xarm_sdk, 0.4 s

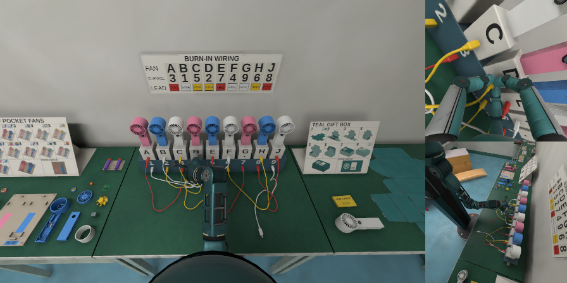R 604 75 138, 89 11 -44, 33 -81 48, 1, tips 0 -11 149, 2 1 146, -12 7 150. Base. Head 0 46. Camera 105 -1 757, 70 0 -71, 0 -100 0
arm.set_servo_cartesian([604.2, 74.6, 137.8, 132.1, -49.4, 62.5])
arm.set_gripper_position(8)
arm.move_thumb(0.0, -11.4, 149.5)
arm.move_index(1.7, 1.0, 145.8)
arm.move_middle(-11.8, 6.8, 150.3)
base.move(0.0, 0.0, 0.0)
head.move(0.1, 45.8)

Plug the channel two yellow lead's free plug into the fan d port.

arm.set_servo_cartesian([609.2, 75.1, 137.0, 131.7, -49.5, 62.8])
arm.set_gripper_position(126)
arm.move_thumb(0.0, 12.6, 133.5)
arm.move_index(-19.3, -11.0, 125.7)
arm.move_middle(20.2, -12.2, 123.2)
base.move(0.1, 0.0, 0.0)
